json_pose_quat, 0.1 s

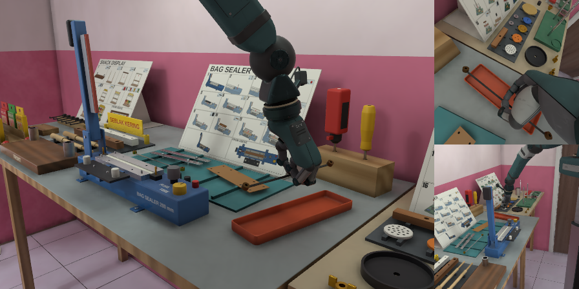R 179 -637 883, 55 10 -83, -68 -52 -52, 0, tips 18 37 106, 19 52 108, 7 45 64. Base. Camera -499 -459 1138, 96 -5 -26, -6 -100 -1
{"arm": {"position": [0.179, -0.637, 0.883], "rotation": [0.185, -0.840, 0.456, -0.227], "gripper": 0.000, "thumb": [0.018, 0.037, 0.106], "index": [0.019, 0.052, 0.108], "middle": [0.007, 0.045, 0.064]}, "base": [0.000, 0.000, 0.000]}

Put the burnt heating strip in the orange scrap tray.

{"arm": {"position": [0.178, -0.636, 0.861], "rotation": [0.186, -0.840, 0.456, -0.227], "thumb": [0.018, 0.041, 0.104], "index": [0.020, 0.048, 0.106], "middle": [0.007, 0.045, 0.065]}}
